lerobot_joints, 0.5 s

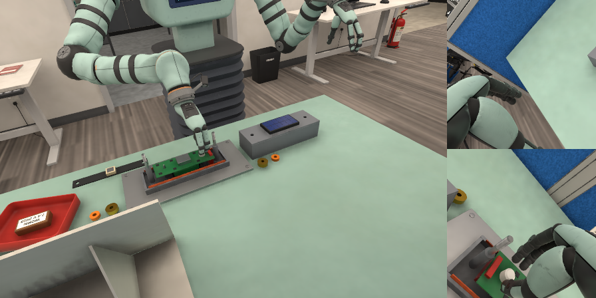R joints 38 42 -49 101 48 -83 82, 502 -176 921, 0 0 -100, 100 0 0, 24, tips 13 21 105, 18 56 105, 3 57 105. L joints 17 17 18 128 75 -140 54, 413 329 1054, 0 0 -100, -100 0 0, 81, tips 13 10 103, 18 -89 104, 3 -90 105. Torso joints 358. Base. Camera 1010 -301 1293, -75 27 -60, 40 91 -9
{"right_j1.pos": 37.6, "right_j2.pos": 42.3, "right_j3.pos": -48.9, "right_j4.pos": 101.2, "right_j5.pos": 47.5, "right_j6.pos": -83.4, "right_j7.pos": 82.2, "right_grip.pos": 29, "right_thumb_x.pos": 12.6, "right_thumb_y.pos": 20.8, "right_thumb_z.pos": 104.6, "right_index_x.pos": 18.2, "right_index_y.pos": 56.4, "right_index_z.pos": 105.2, "right_middle_x.pos": 3.5, "right_middle_y.pos": 57.3, "right_middle_z.pos": 105.3, "left_j1.pos": 17.1, "left_j2.pos": 17.1, "left_j3.pos": 18.3, "left_j4.pos": 127.8, "left_j5.pos": 74.8, "left_j6.pos": -140.0, "left_j7.pos": 54.0, "left_grip.pos": 100, "left_thumb_x.pos": 12.7, "left_thumb_y.pos": 10.3, "left_thumb_z.pos": 103.3, "left_index_x.pos": 17.8, "left_index_y.pos": -89.0, "left_index_z.pos": 104.3, "left_middle_x.pos": 3.4, "left_middle_y.pos": -89.5, "left_middle_z.pos": 105.2, "t1.pos": 357.6, "forward.pos": 0.0, "left.pos": 0.0, "turn_left.pos": 0.0}

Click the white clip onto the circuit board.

{"right_j1.pos": 37.6, "right_j2.pos": 42.5, "right_j3.pos": -48.8, "right_j4.pos": 101.6, "right_j5.pos": 47.9, "right_j6.pos": -83.7, "right_j7.pos": 82.3, "right_grip.pos": 14, "right_thumb_x.pos": 12.6, "right_thumb_y.pos": 27.7, "right_thumb_z.pos": 104.6, "right_index_x.pos": 18.0, "right_index_y.pos": 50.5, "right_index_z.pos": 105.3, "right_middle_x.pos": 3.5, "right_middle_y.pos": 51.2, "right_middle_z.pos": 105.4, "left_j1.pos": 17.1, "left_j2.pos": 17.1, "left_j3.pos": 18.3, "left_j4.pos": 127.8, "left_j5.pos": 74.8, "left_j6.pos": -140.0, "left_j7.pos": 54.0, "left_grip.pos": 100, "left_thumb_x.pos": 12.7, "left_thumb_y.pos": 10.3, "left_thumb_z.pos": 103.3, "left_index_x.pos": 17.8, "left_index_y.pos": -89.0, "left_index_z.pos": 104.3, "left_middle_x.pos": 3.4, "left_middle_y.pos": -89.5, "left_middle_z.pos": 105.2, "t1.pos": 357.6, "forward.pos": 0.1, "left.pos": 0.0, "turn_left.pos": 0.0}
